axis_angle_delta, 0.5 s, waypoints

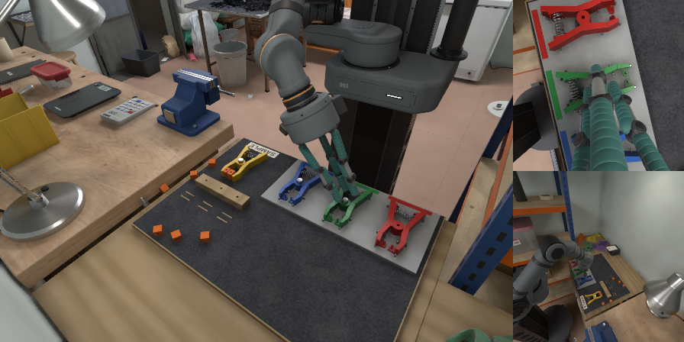R 440 113 73, 2 54 -84, 88 39 27, 26. Base. Camera 902 260 529, -59 -48 -65, -59 81 -7

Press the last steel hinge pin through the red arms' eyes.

position: 6.5 -11.2 0.6; rotation: -1.00 0.05 0.01 14.8; gripper: 1.5
base: 0.0 0.0 0.0
